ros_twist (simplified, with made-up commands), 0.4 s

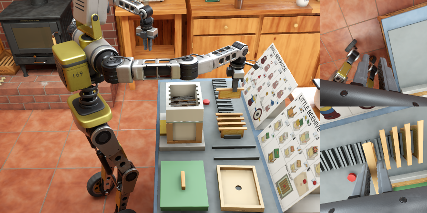R 591 -361 1007, 0 0 -100, -51 -86 0, 14. L 401 160 1054, 0 0 -100, 50 -86 0, 18. Base. Camera -315 -1277 1877, 38 69 -61, 87 -50 -4

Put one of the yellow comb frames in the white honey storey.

right_twist: {linear: {x: -0.091, y: 0.032, z: 0.209}, angular: {x: 0.00, y: 0.00, z: 0.00}}
right_gripper: {position: 0.012}
left_twist: {linear: {x: 0.000, y: 0.000, z: 0.000}, angular: {x: 0.00, y: 0.00, z: 0.00}}
left_gripper: {position: 0.018}
cmd_vel: {linear: {x: 0.000, y: 0.000}, angular: {z: 0.000}}
